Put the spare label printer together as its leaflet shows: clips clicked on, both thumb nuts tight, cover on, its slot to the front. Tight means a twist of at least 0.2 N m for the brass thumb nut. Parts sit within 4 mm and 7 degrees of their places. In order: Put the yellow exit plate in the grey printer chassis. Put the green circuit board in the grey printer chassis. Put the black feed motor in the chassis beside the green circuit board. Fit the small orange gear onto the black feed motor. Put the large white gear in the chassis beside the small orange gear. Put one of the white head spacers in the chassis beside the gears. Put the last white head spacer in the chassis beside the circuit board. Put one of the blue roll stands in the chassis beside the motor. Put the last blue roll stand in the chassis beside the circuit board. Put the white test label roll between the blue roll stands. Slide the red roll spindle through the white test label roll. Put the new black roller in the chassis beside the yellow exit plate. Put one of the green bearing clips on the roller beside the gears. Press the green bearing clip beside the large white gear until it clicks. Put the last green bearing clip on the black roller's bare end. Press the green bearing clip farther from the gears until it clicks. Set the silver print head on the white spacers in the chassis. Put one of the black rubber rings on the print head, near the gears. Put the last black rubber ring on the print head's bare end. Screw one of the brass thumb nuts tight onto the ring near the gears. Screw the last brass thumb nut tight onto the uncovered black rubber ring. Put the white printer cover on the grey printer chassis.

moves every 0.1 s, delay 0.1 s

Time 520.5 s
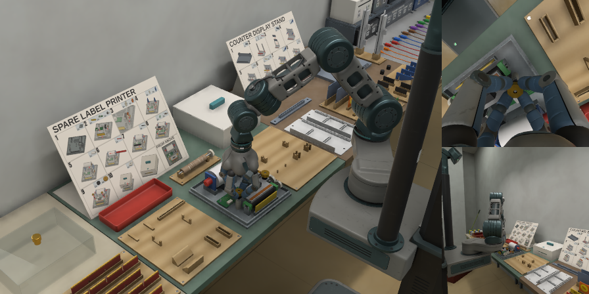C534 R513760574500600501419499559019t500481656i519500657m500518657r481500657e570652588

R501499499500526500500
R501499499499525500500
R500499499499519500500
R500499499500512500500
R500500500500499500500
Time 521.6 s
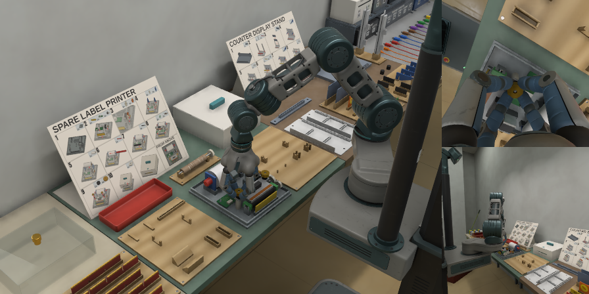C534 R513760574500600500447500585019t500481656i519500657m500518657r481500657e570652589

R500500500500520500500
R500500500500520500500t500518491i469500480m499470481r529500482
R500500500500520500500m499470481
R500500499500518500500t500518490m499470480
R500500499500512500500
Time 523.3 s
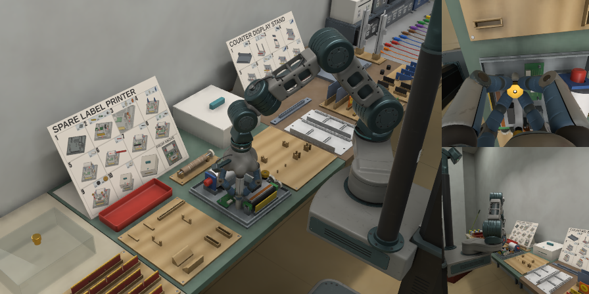C534 R513760574500600500503500600020t500480656i519500657m500519657r480500657e570652588

Rt500495500i505500500m500504500r495500500
R500500500t500485500i515500500m500515500r486500500
Rt500488501
Ri509500500m500510500
Rm500503500r497500500
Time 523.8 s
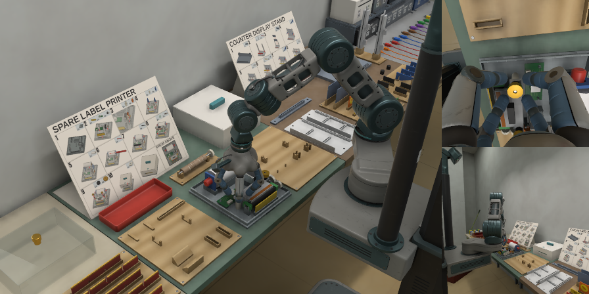C534 R513760574500600500503500600046t500467657i532500657m500532657r468500657e570652588

hold
R500499500
R500491500
R500481500
R500467503500498500500
R502457508500496500500e520487507
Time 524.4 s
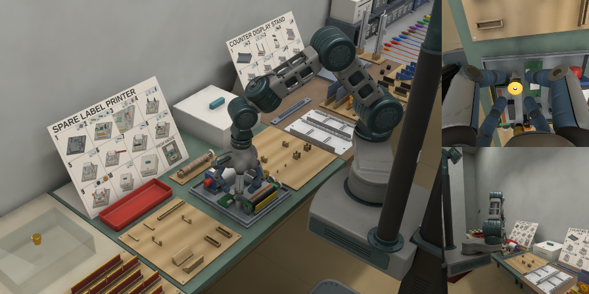C534 R513756574500600500503500600051t500465657i535500657m500535657r465500657e571650589

R503457520500495500500e522489510
R506465533500495499500
R506480544500495499500
R507494547500495499500
R506501538
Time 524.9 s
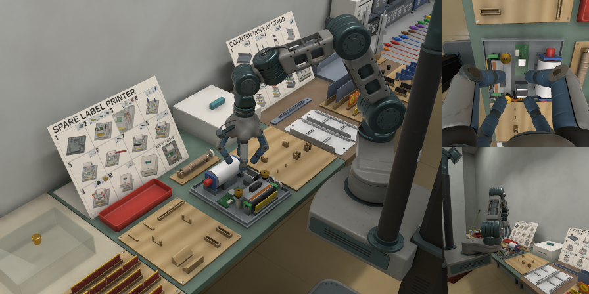C534 R515737587500600500495500600051t500465657i535500657m500535657r465500657e582645595

R504502525500498500500
R502502512
hold
hold
hold
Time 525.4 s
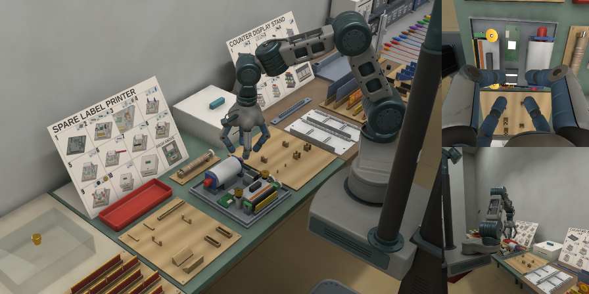C534 R517738599500600500491500600051t500465657i535500657m500535657r465500657e584644599

hold
R498498510t500495500i504500500m500505500r495500500
R495497522501500500500
R491498539501500501500t500497500
R488500552501500501500
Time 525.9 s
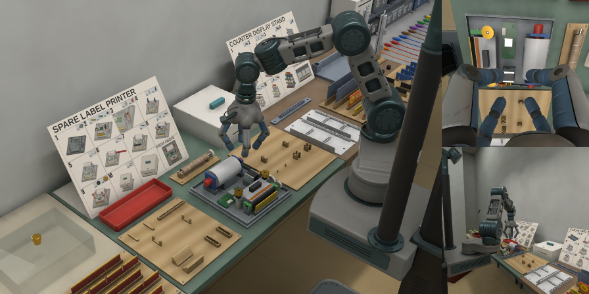C534 R516737603500600500491500600058t500461657i538500657m500538657r462500657e583645600

R486500560502500502500i501500500
R486500562502500503500
R486500561503500503500e487515522
R486500562503501503500
R486500562503501503500
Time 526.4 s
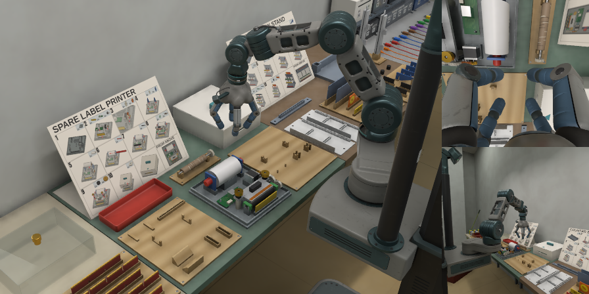C534 R509737634496600503491497600060t500461657i539500657m500540657r460500657e577650611

R486500562503500503500
R486500562503500503500
R486500561503500503500
R485500561503500503500
R486501558503500502500
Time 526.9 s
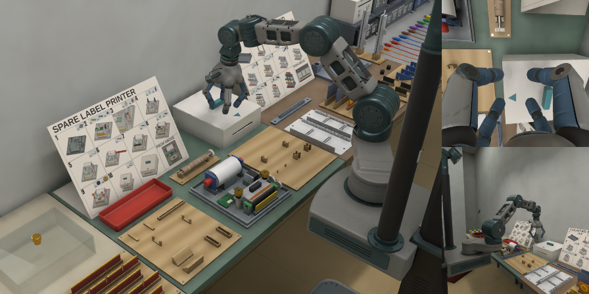C534 R502737666492599506492493599060t500461657i539500657m500540657r460500657e567659625

R489504544502500502500
R493506527
R496504513
R498501504
hold
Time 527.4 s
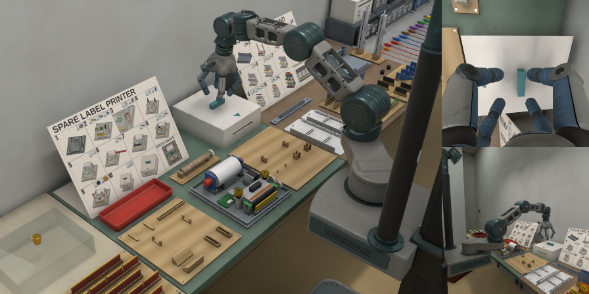C534 R497739687490599508492491599060t500461657i539500657m500540657r460500657e559668636

hold
R500501505
R500503511
R499511516501501500500e496515508
R499519518501501501500e497518510
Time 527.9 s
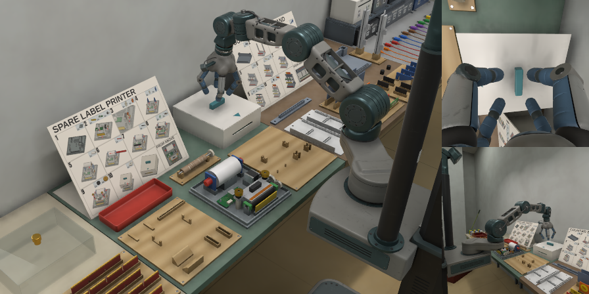C534 R497739689490599509492491599060t500461657i539500657m500540657r460500657e559669637

R499527512
R500529506
R499522500
R500512500
hold
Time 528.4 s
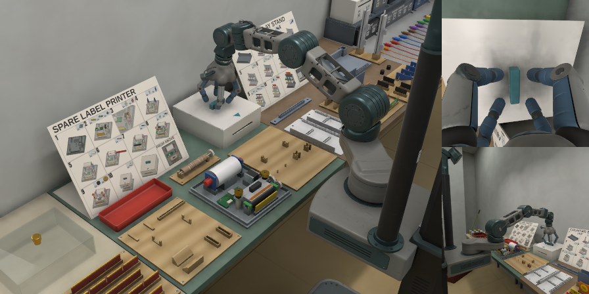C534 R497752694489599509493490599060t500461657i539500657m500540657r460500657e557676640

R500501500
hold
hold
Rt500512500i488500500m500488500r511500500
hold
Rt500512500i488500500m500488500r512500500
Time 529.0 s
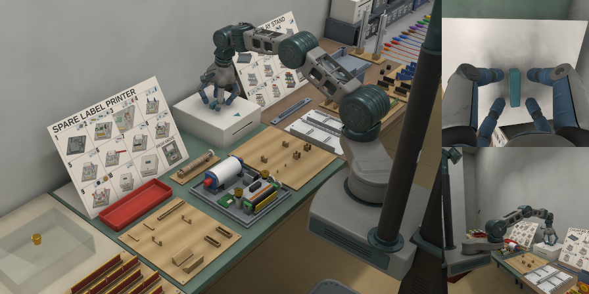C534 R497753694489599510493490599055t500464658i537500657m500537657r462500657e557676640

Rt500512500i488500500m500488500r512500500
Rt500510500i489500500m500488500r512500500
Rt500502498i497500498m500497498r503500498
Rt500511493i483500490m500483490r515500491
Rt500520487i470500480m500470480r528500481
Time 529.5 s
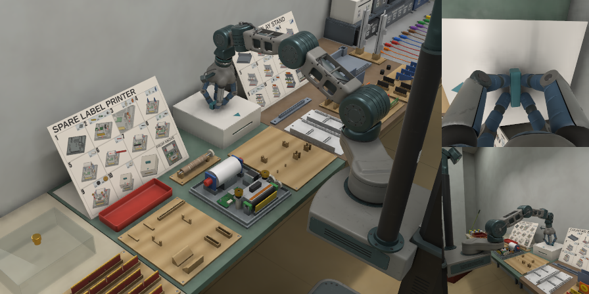C534 R497752694489599510493490599029t500477659i524500659m500524659r476500658e557676640

Rt500525485i464500475m500464475r534500477
hold
R500497500
R500494500
R502485498
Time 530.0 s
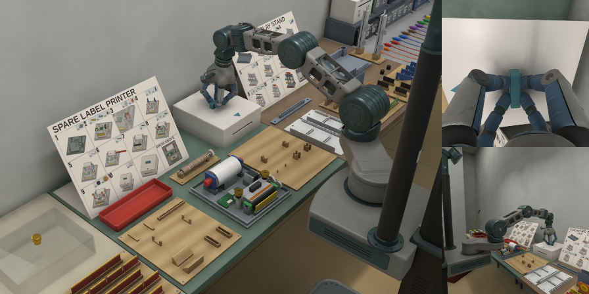C534 R497753694489599509493490599024t500479656i522500656m500522656r479500655e557676640

R504471495
R511460488t500524485i464500474m500464474r534500476
R521457479
R529462470499501499500
R533470462e538468475
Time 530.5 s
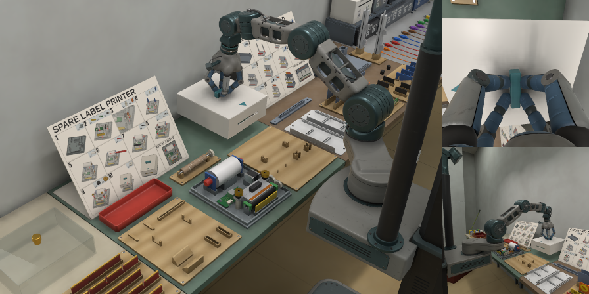C534 R503736687489599510493489599024t500479656i521500656m500522656r479500655e563666636

R532479457e540471472
R532485453499501499500e538473470
R529490450
R526494447
R522497445499501499500
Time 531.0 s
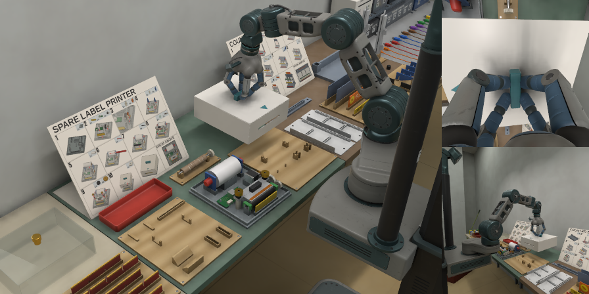C534 R519728664490599510494490599024t500479655i521500656m500521656r479500655e583651620

R517499443
R511500442498501499500
R506499442
R501499442
R497500441499500499500
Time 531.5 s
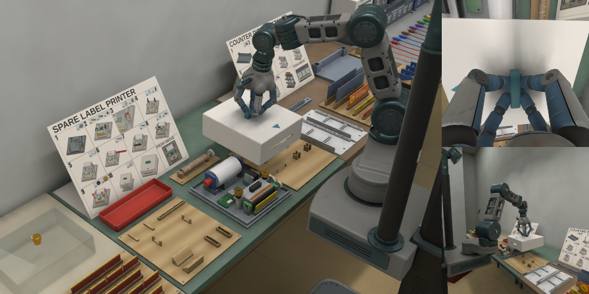C534 R525727634490599509496491599024t500479655i521500656m500521656r479500655e596642606

R492500441499501499500
R488499443499501499500
R484499444e487503487
R481500445e483505487
R484510455e480506489
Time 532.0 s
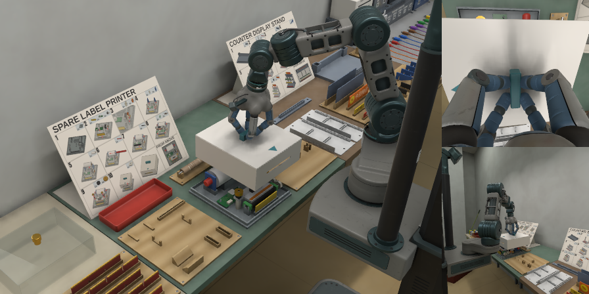C534 R520728604492599509497491600024t500479655i521500656m500521656r479500655e595640598

R488527473e480508492
R494535489
R499531497499500500500
R500522500
R501517501
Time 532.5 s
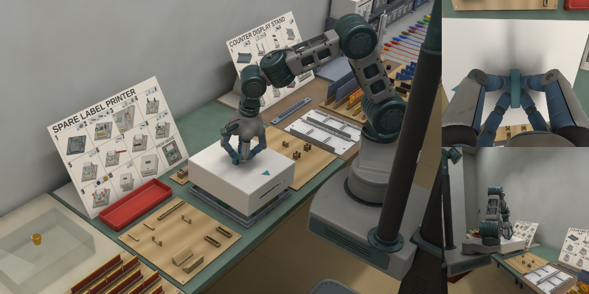C534 R515741593493599508497492600024t500479655i521500656m500521656r479500655e585644594

R501513501
R501509500
R500504500
R500501500
hold
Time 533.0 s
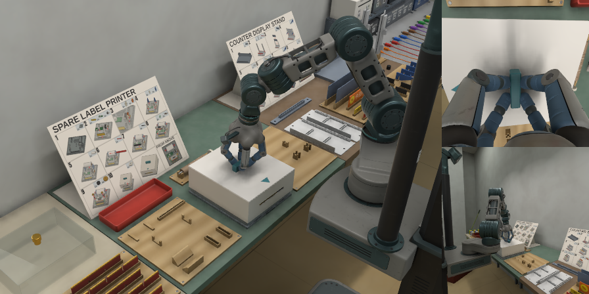C534 R515747593492599508497492600024t500479655i521500656m500521656r479500655e583646594

Rt500523486i464499474m501464474r534499476
Ri464499474m501464474r534499476
Ri464499474m501464474r534499476
R499499500i464499474m501464474r534499476
R499500500500499500500i464499474m501464474r534499476
R500502500i464499474m501464474r534499476
R501503500i464499474m501464474r534499476
R500504500i464499474m501464474r534498476
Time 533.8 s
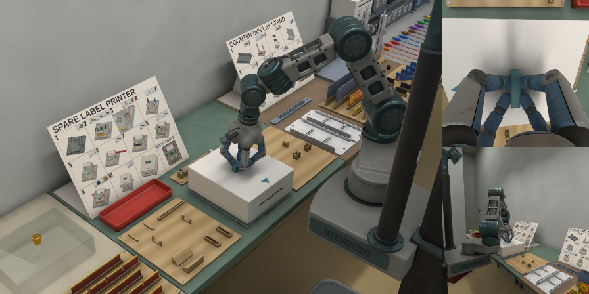C534 R515748593492599508496492600024t500479655i521500656m500521656r479500655e582646594

R500504500i464498474m501464474r534498476
R500504500i464498474m501464474r534498476
R500503500i464498474m501464474r534498476
R500503500i464498474m501464474r534498476
R500503500i464498474m501464474r534498476
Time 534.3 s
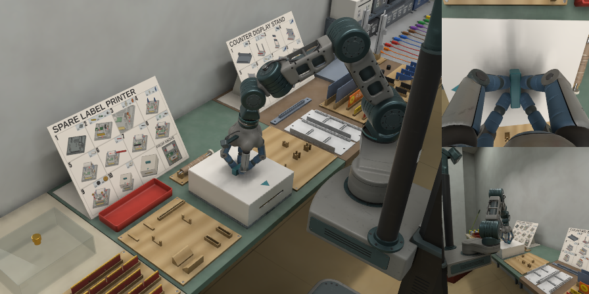C534 R515750593492599508496492600024t500479655i521500656m500521656r479500655e581647594

Ri464498474m501464474r534498476
Ri464498474m501464474r534498476
Ri464498475m501464475r534498477
Rt500523487i464498475m501464475r534498477
R500499500i464498474m501464474r534498476
Ri464498474m501464474r534498476
Ri464498474m501464474r534498476
Ri464498474m501464474r534498476
R500500500t500515493i477499487m501477487r522499488
Rt500503499i496500498m500496498r504500498
Rt500498500i502500500m500502500r498500500
Rt500496500i503500500m500503500r497500500
Rt500492500i508500500m500508500r492500500
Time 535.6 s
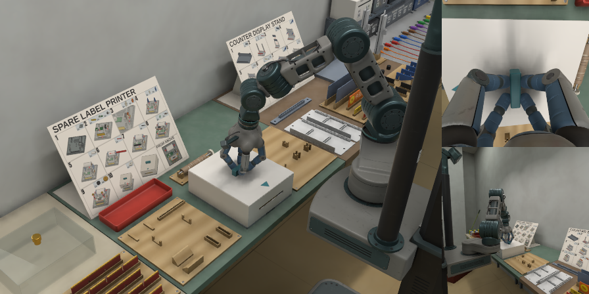C534 R515751593492599508496492600028t500477656i523500656m500523656r477500656e581647594

Rt500489501i512500501m500511501r488500501
Rt500490501i511500501m500511501r488500501
Rt500495501i505500501m500506501r494500501
R500497500m500502501r499500501
R500491500
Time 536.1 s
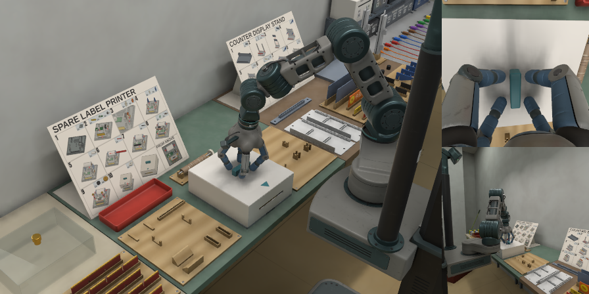C534 R515751593492599508496492600052t500464657i535500657m500536657r464500657e581647594

R500480500
R500465500
R500455500
R501452500
R500457500
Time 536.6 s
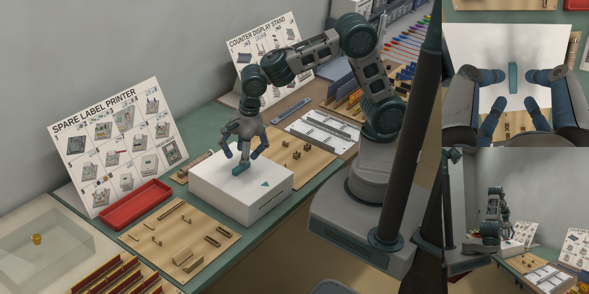C534 R515737593492599508496492600053t500464657i535500657m500536658r465500657e586643594

R500470500
R500484500
hold
hold
hold
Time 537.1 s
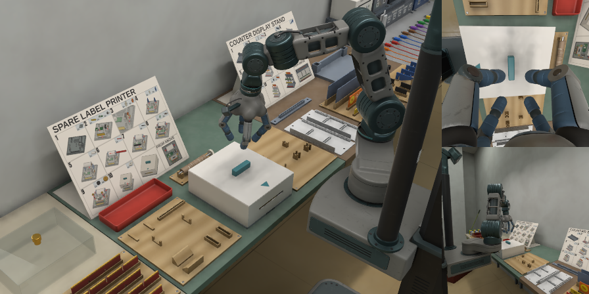C534 R515724593492599508496492600053t500464657i535500657m500536658r465500657e590640595

hold
hold
hold
hold
hold
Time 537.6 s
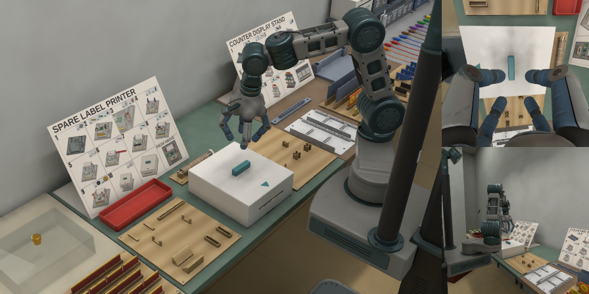C534 R515724593492599508496492600053t500464657i535500657m500536658r465500657e590641595

hold
hold
hold
hold
hold
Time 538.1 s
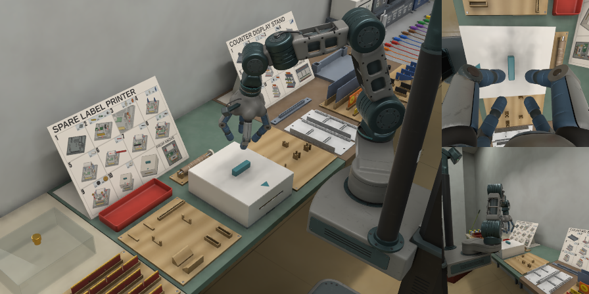C534 R515724593492599508496492600053t500464657i535500657m500536658r465500657e590641595

done
